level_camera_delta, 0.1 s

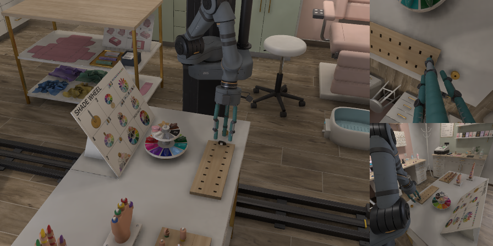R 166 937 1274, -7 95 -30, -74 16 65, 51. Base. Camera 985, 1 57 82, 100 -1 0

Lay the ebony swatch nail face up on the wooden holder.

R499501500500500500500 B500500500
